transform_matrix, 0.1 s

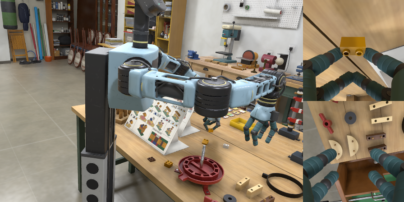R 535 -153 1100, 0 0 -100, 84 54 0, 46, tips 19 -31 131, 19 31 132, -19 31 131, -19 -31 131. L 458 493 847, -9 40 -91, -97 -24 -1, 24, tips 19 20 130, 19 -21 131, -19 -6 125, -19 4 125. Base. Camera 218 -1022 1501, -9 94 -33, 99 12 7
right matrix: -0.544 0.839 0.000 0.535 0.839 0.544 -0.004 -0.153 -0.003 -0.002 -1.000 1.100; gripper: 0.046; thumb: 0.019 -0.031 0.131; index: 0.019 0.031 0.132; middle: -0.019 0.031 0.131; ring: -0.019 -0.031 0.131
left matrix: 0.223 -0.970 -0.095 0.458 -0.882 -0.243 0.404 0.493 -0.415 -0.007 -0.910 0.847; gripper: 0.024; thumb: 0.019 0.020 0.130; index: 0.019 -0.021 0.131; middle: -0.019 -0.006 0.125; ring: -0.019 0.004 0.125
base: 0.000 0.000 0.000

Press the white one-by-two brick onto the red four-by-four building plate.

right matrix: -0.544 0.839 0.001 0.534 0.839 0.544 -0.005 -0.153 -0.005 -0.001 -1.000 1.100; gripper: 0.045; index: 0.019 0.032 0.132; ring: -0.019 -0.030 0.131
left matrix: 0.231 -0.970 -0.076 0.457 -0.916 -0.243 0.318 0.495 -0.327 -0.004 -0.945 0.932; gripper: 0.010; thumb: 0.019 -0.009 0.116; index: 0.019 0.022 0.104; middle: -0.019 0.018 0.109; ring: -0.019 -0.019 0.109
